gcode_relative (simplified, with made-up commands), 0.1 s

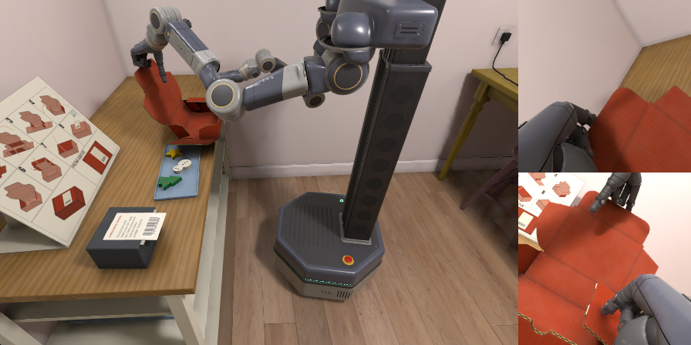R 506 -79 838, 40 23 -88, 89 12 44, 37, tips 15 10 125, 16 80 129, 6 44 68, -10 42 60, -21 41 55. L 695 20 971, 17 -9 -98, -87 45 -19, 73, tips 15 12 123, 15 -108 123, 7 -44 74, -10 -40 66, -21 -39 59. Base. Camera 177 931 1310, 13 -77 -63, -99 -15 -2

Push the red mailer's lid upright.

T1 G91 G1 X0.0 Y0.0 Z0.0 A0.0 B0.0 C0.0 S20.4
T2 G91 G1 X-15.0 Y-0.5 Z7.1 A0.5 B1.0 C-1.0 S70.3
